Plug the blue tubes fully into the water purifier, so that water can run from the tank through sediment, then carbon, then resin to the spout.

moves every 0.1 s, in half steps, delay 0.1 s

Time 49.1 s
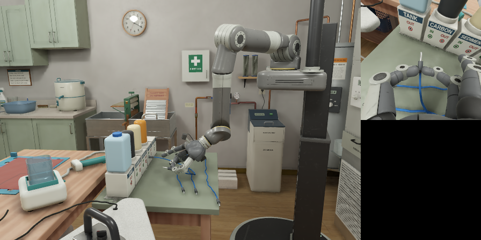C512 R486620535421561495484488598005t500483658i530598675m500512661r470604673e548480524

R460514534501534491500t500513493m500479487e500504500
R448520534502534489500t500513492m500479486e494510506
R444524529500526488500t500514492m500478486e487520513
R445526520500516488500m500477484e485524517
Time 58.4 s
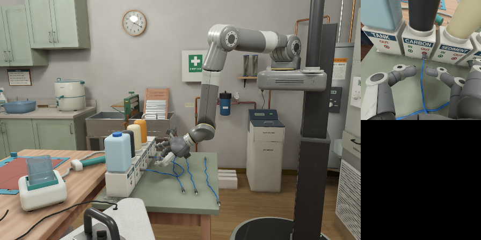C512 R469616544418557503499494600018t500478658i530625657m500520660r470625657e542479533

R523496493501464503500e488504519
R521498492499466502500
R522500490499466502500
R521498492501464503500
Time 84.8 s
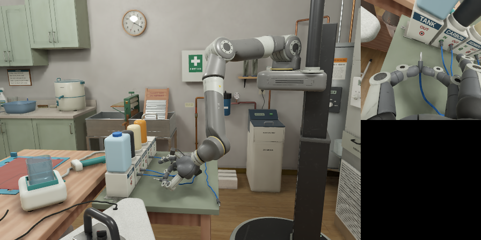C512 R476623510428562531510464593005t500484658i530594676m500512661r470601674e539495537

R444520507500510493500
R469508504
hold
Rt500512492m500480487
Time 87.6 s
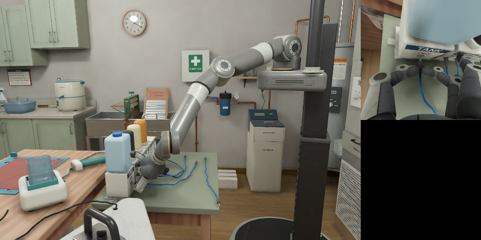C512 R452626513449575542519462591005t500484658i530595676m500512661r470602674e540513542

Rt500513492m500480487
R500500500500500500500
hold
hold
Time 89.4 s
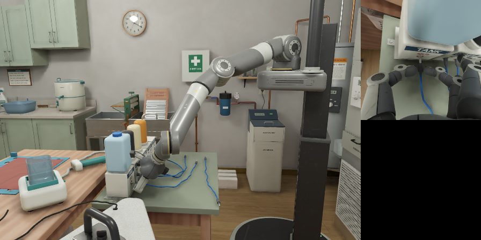C512 R452625513449575542519462591016t500479658i530600673m500518661r470606671e540513542

Ri500514489m500501499r500512491
Ri500511492m500500499
R503500499503496511500i500506495r500505495
R507502500505488522500
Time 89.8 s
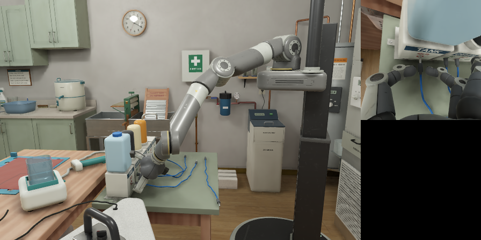C512 R451625513448574542519462591020t500477658i530623658m500520660r470622660e540513542

R511508502505484526500i500501499r500504497
R508512505504484528500r500503497
R508512503504490519500r500505496
R503504499502496508500r500502498
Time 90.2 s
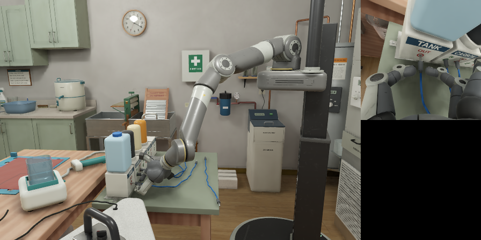C512 R453627513432562538517463591020t500477658i530625657m500520660r470623659e540510540

hold
hold
R501500506
R505502508
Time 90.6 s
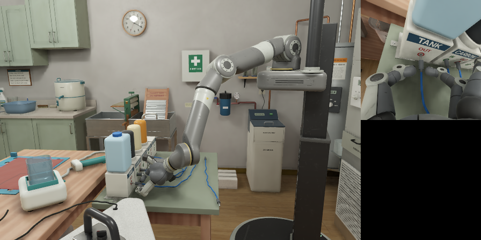C512 R453627513429559537516463591020t500477658i530625657m500520660r470625657e541511539

hold
R501500503
hold
hold
Rt500504500m500496500
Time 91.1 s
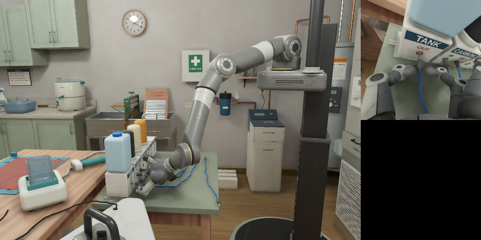C512 R454628514429559537516463591020t500477658i530625657m500520660r470625657e541511539

Rt500505500m500495500
Rt500505500
Rt500504500m500495500
Rt500504500m500495500
Rt500498500m500495500
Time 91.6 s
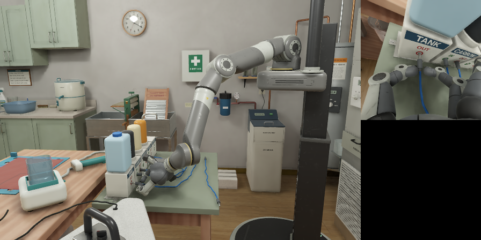C512 R454628514429559537516463591009t500482658i530625657m500514660r470625657e541511539

Rm500495500
Rt500500499m500499500
Rt500504498i500497503m500496497r500497503
Ri500494506r500493506
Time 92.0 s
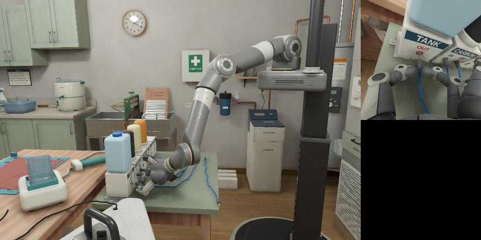C512 R454628514429559537516463591007t500481658i530625657m500511660r470625657e541511539

Rt500505499i500493506
R498496496t500505498m500495497
R496494495500502500500i500496503m500494497r500493505
R490494496500508500500i500499501m500492496r500492506
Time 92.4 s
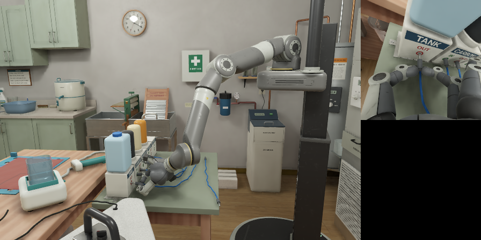C512 R453627514429559537516462591006t500483658i530615665m500512660r470618663e541511539

R488496500500514500500t500505498r500492506
R487498501500514500500t500505497m500491495r500494504
Rt500506497i500501499m500490495r500497502
Rm500489494
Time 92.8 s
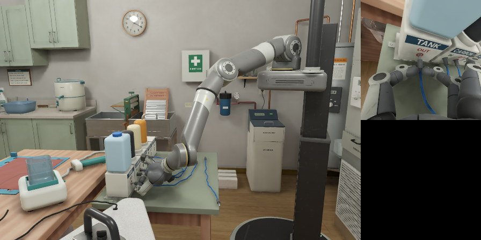C512 R453627513432560543523462590006t500483658i530614666m500512660r470610668e543515537

Rt500507497m500488494r500499500
Ri500499501m500487493
Ri500497502r500498501
hold
Rt500508496i500499500m500485492r500498501e505498489
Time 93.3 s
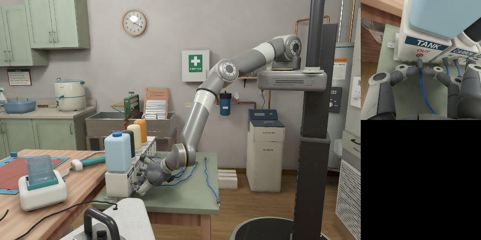C512 R452627513432560543524462590006t500483658i530612667m500512660r470607670e543516537

Rt500509495i500498501m500485491r500498501e510494476
Rt500510495i500496502r500497502e511492479
R495498504500502500500i500494504m500484491e511498479
Rt500511494i500494504m500483490r500497502e514496478
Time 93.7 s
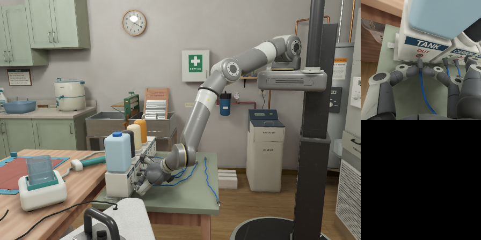C512 R452627513432560543524463590006t500483658i530608669m500512660r470604672e546514532

Ri500494503m500482489r500497502e515496476
Re515500476
Rt500512493i500497502m500481488r500497501e517500477
Ri500496502m500480487e515502479
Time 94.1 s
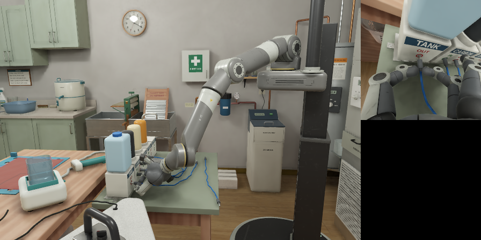C512 R452627513432560543524462589006t500483658i530602673m500512660r470602673e548513528

R493498503t500513493i500496502m500479487r500497501e515504483
R491498504r500497501e511506490
R489498503t500514492i500497501m500478486r500496502
R491498504
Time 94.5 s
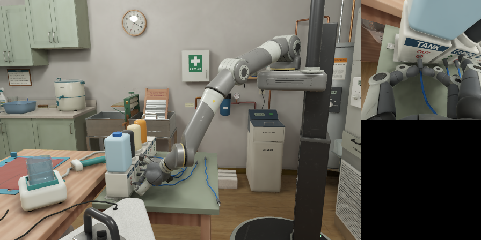C512 R452627513433560543524462589006t500483658i530598675m500512660r470598675e551513524

Ri500497501
hold
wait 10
R492496505e498498499
Re495496497
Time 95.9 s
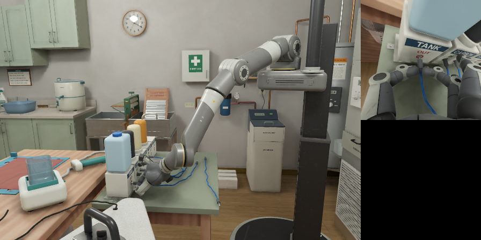C512 R451627513433560543524462589006t500483658i530595676m500512660r470596676e551513524

Re493494496
Re493494496
Re493494496
Re495496497
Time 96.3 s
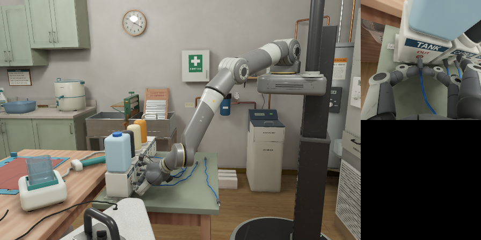C512 R451627513433560543524463590006t500483658i530595676m500512660r470596676e551512523

Re495498497
Re497498498
Re496500500
R493498503e496502502
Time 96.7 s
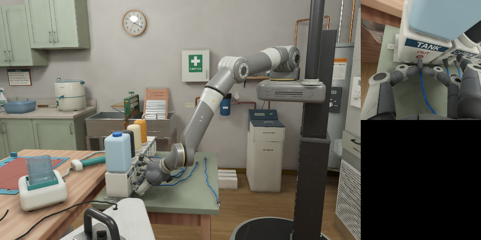C512 R451627513432560543524462590006t500483658i530595676m500512660r470596676e550511521

Re496504502
Re497504501
hold
hold
